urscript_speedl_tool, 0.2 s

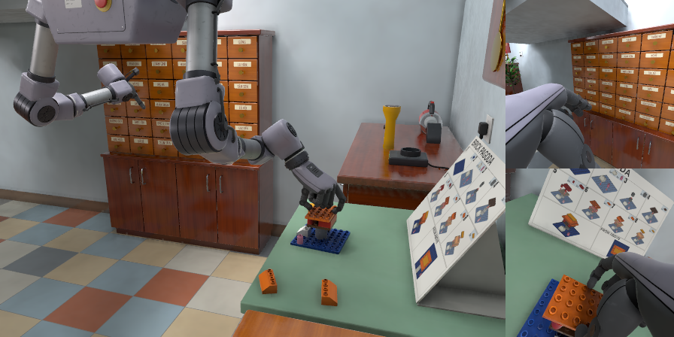R 176 413 993, 5 100 7, 85 0 -53, 35, tips 14 13 114, 24 80 116, 5 45 63, -12 43 56, -28 40 52. L -463 203 1651, 38 75 54, 53 30 -79, 96, tips 15 12 123, 26 -105 124, 5 -106 125, -16 -106 122, -40 -102 103. Base. Camera 496, 0 29 96, 100 1 0

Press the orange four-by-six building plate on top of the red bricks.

speedl(in_tool([-0.005, 0.005, -0.001, 0.00, 0.00, 0.00]), a=5) # right
rq_move(203) # right
set_thumb([0.000, 0.000, 0.000]) # right
set_index([0.000, 0.000, 0.000]) # right
set_middle([0.000, 0.000, 0.000]) # right
set_ring([0.000, 0.000, 0.000]) # right
set_little([0.000, 0.000, 0.000]) # right
speedl(in_tool([0.000, 0.000, 0.000, 0.00, 0.00, 0.00]), a=5) # left
rq_move(0) # left
set_thumb([0.000, 0.000, 0.000]) # left
set_index([0.000, 0.000, 0.000]) # left
set_middle([0.000, 0.000, 0.000]) # left
set_ring([0.000, 0.000, 0.000]) # left
set_little([0.000, 0.000, 0.000]) # left
set_base([0.000, 0.000, 0.00])
